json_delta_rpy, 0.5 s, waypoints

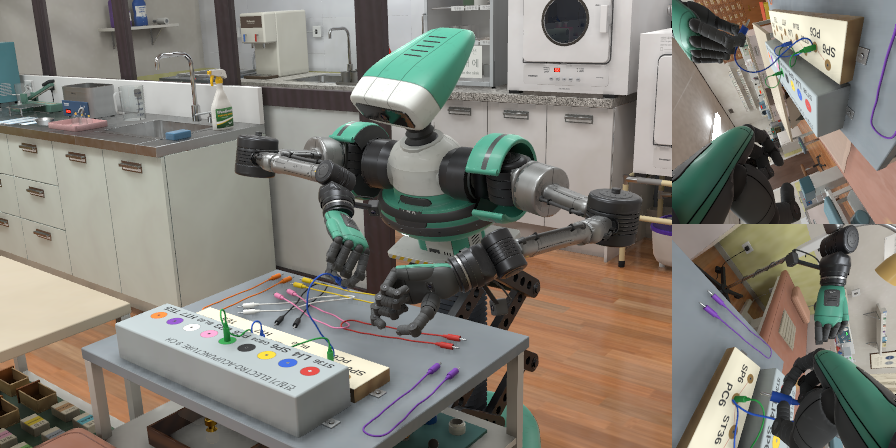R 579 141 162, 49 -8 -87, 25 97 5, 0, tips 17 35 106, 20 55 108, 7 45 62, -10 43 56, -22 42 51. L 705 351 174, 91 0 -42, 0 100 0, 12, tips 17 -28 107, 17 -66 108, 6 -43 74, -10 -40 66, -22 -40 59. Base. Camera 1573 1043 676, -71 -64 -28, -66 75 -5

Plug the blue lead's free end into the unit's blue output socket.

{"right": {"position": {"x": 123.3, "y": 8.3, "z": -10.4}, "rotation": {"roll": -5.7, "pitch": -28.6, "yaw": 3.0}, "thumb": {"thumb_x": 2.3, "thumb_y": 13.4, "thumb_z": -7.5}, "index": {"index_x": 1.1, "index_y": -12.1, "index_z": -7.3}, "middle": {"middle_x": 0.0, "middle_y": 0.1, "middle_z": 0.0}, "ring": {"ring_x": -0.1, "ring_y": 0.3, "ring_z": -0.1}, "little": {"little_x": 0.4, "little_y": 0.0, "little_z": 0.0}}, "left": {"position": {"x": -0.1, "y": 0.0, "z": -0.3}, "grip": 0.13, "thumb": {"thumb_x": 0.0, "thumb_y": -0.1, "thumb_z": 0.0}, "index": {"index_x": -0.1, "index_y": 0.2, "index_z": 0.0}, "middle": {"middle_x": 0.0, "middle_y": -0.3, "middle_z": -0.5}, "ring": {"ring_x": -0.1, "ring_y": -0.3, "ring_z": -0.5}, "little": {"little_x": 0.5, "little_y": 0.0, "little_z": -0.5}}}
